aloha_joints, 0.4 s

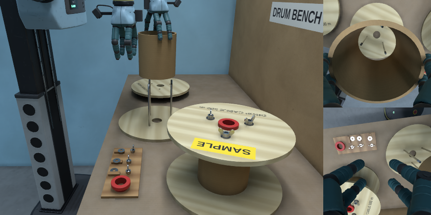R joints -17 124 10 123 -66 65 126, 389 -317 1142, 0 0 -100, 0 100 0, 38, tips 19 -27 131, 19 27 131, -19 27 131, -19 -27 131. L joints 91 -6 -82 66 -92 98 9, 462 -103 1166, 0 0 -100, 46 -89 0, 112, tips 18 76 125, 19 -77 124, -19 -77 124, -19 77 124. Torso joints 851. Base. Camera 571 -1084 1299, -9 91 -40, 100 10 0
[1.593, -0.113, -1.431, 1.149, -1.607, 1.704, 0.166, 1.00, 0.018, 0.076, 0.125, 0.019, -0.077, 0.124, -0.019, -0.077, 0.124, -0.019, 0.077, 0.124, -0.296, 2.172, 0.173, 2.152, -1.152, 1.133, 2.202, 0.34, 0.019, -0.027, 0.131, 0.019, 0.027, 0.131, -0.019, 0.027, 0.131, -0.019, -0.027, 0.131, 0.851, 0.000, 0.000, 0.000]

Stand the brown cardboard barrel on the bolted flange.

[1.579, -0.103, -1.441, 1.167, -1.614, 1.692, 0.171, 1.00, 0.018, 0.060, 0.132, 0.019, -0.058, 0.132, -0.019, -0.053, 0.134, -0.019, 0.062, 0.131, -0.295, 2.172, 0.173, 2.153, -1.152, 1.132, 2.203, 0.34, 0.019, -0.027, 0.131, 0.019, 0.027, 0.131, -0.019, 0.027, 0.131, -0.019, -0.027, 0.131, 0.851, 0.000, 0.000, 0.000]
